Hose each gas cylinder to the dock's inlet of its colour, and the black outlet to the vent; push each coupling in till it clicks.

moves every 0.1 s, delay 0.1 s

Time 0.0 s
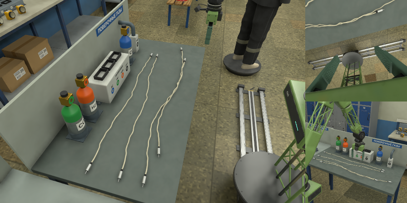C544 R570631507500600500526500597104e624474464

hold
B500505504
B500517513
B500533525
B501544534
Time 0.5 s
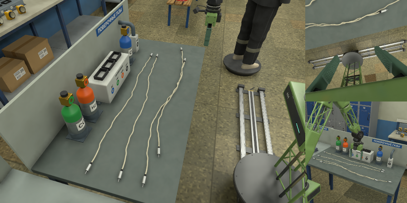C544 R567631500500600500523500597104e622474460

B502547536
B503543532
B503531524
B501515512
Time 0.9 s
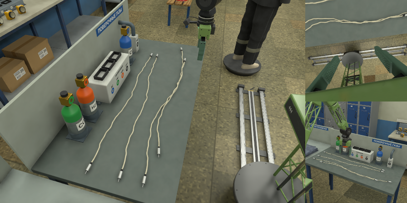C544 R553630467500600500513500599104e612474433

hold
hold
hold
hold
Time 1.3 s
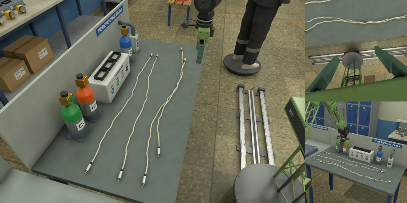C544 R552631464500600500512500599104e610474428

hold
hold
R495502493500497500460
R489505485500494501460
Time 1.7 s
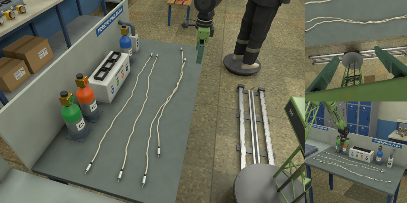C544 R551631463500600500511500599102e610474428

R480509475500491501460
R474512467500488501460
R470515461500485502460
R469515459500484502462
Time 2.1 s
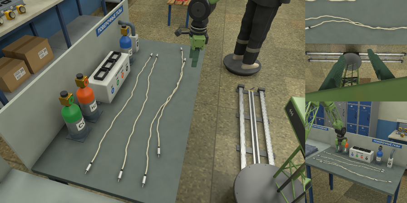C544 R541636449498600500493500600048e601477422

R468514459500484502500
R467515458499484502500
R468516458499484502500
R468515458499484502500
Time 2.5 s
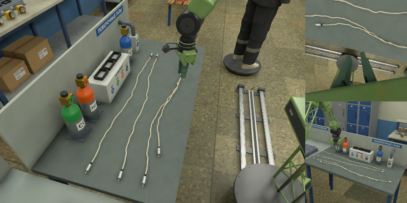C544 R529642434496600499472500596025e593481416

R468515458499484502500
R468515458499484502500
R468514458498484502500
R468514458498484502500
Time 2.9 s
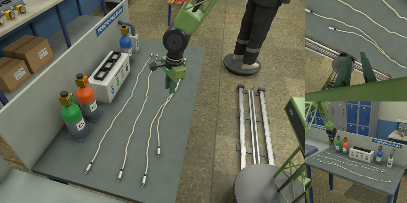C544 R513649413494600496447500585025e578488405

R468515458498484502500
R468515457499484502500
R468515458499484502500
R469515458498484502500
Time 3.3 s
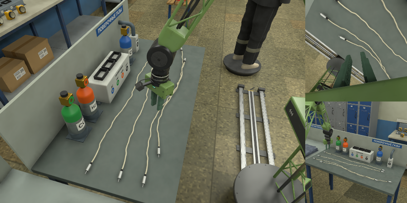C544 R501654397493600494431500572025e570494397

R469515458498484502500
R469515458498484502500
R469514457498484501500
R469515458498484501500
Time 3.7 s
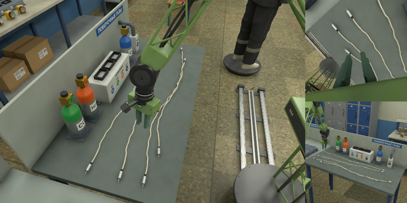C544 R488661378494599489415500553025e560502387

R469515458498484501500
R469515458498484501500
R470514460498485501500
R473513463498486501500
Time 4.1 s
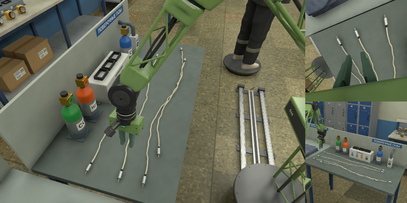C544 R475667360496599486405501531025e550513377

R480510471498489501500
R486507481498493501500
R493503491499497501500
R498501497
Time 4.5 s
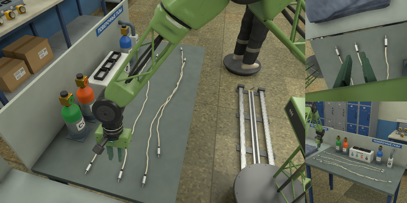C544 R467671349497598483401500517025e543521370

hold
hold
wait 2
R500500501
hold
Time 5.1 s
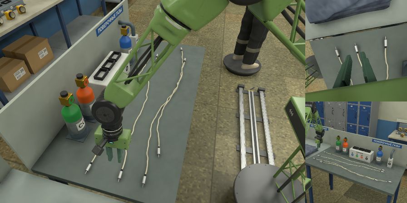C544 R467671349497598483401500517025e543521369

R500500501
hold
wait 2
R500502500
R500509500e500509500
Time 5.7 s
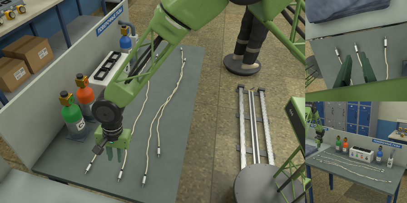C544 R467671349497598483401500517025e543521370

R500517500e500518500
R500524500e500523500
R500524500e499523500
R500524500e499523500
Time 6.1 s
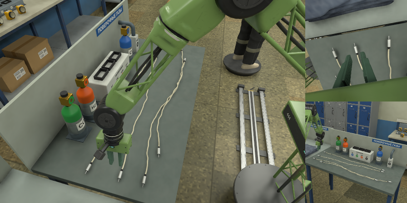C544 R467680349497598483401500517025e543528369

R500519500e501520500
R500511500e503513500
hold
hold
